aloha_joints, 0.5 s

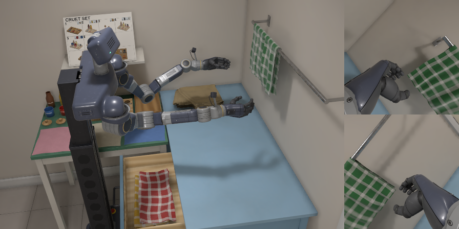R joints -56 59 72 79 14 -24 23, 718 -9 1159, 71 71 0, 71 -71 0, 45, tips 15 17 124, 21 77 125, 4 77 125, -13 77 122, -28 79 109. L joints 45 47 -27 66 77 -33 38, 718 385 1159, 71 -71 0, -71 -71 0, 45, tips 15 -17 125, 21 -77 126, 4 -77 126, -13 -77 122, -28 -79 109. Torso joints 627. Base. Camera 198 -1451 2117, 8 82 -57, 99 -13 -4
[0.784, 0.828, -0.463, 1.159, 1.352, -0.575, 0.657, 0.47, 0.015, -0.017, 0.125, 0.021, -0.077, 0.126, 0.004, -0.077, 0.126, -0.013, -0.077, 0.122, -0.028, -0.079, 0.109, -0.983, 1.026, 1.251, 1.375, 0.241, -0.422, 0.397, 0.47, 0.015, 0.017, 0.124, 0.021, 0.077, 0.125, 0.004, 0.077, 0.125, -0.013, 0.077, 0.122, -0.028, 0.079, 0.109, 0.627, 0.000, 0.000, 0.000]

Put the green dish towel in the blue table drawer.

[0.782, 0.830, -0.462, 1.151, 1.356, -0.574, 0.652, 0.47, 0.015, -0.017, 0.125, 0.021, -0.076, 0.126, 0.004, -0.077, 0.126, -0.013, -0.077, 0.122, -0.028, -0.080, 0.109, -0.980, 1.027, 1.250, 1.369, 0.241, -0.419, 0.396, 0.47, 0.015, 0.017, 0.124, 0.021, 0.077, 0.125, 0.004, 0.077, 0.125, -0.013, 0.077, 0.121, -0.028, 0.079, 0.109, 0.627, 0.012, 0.005, -0.001]
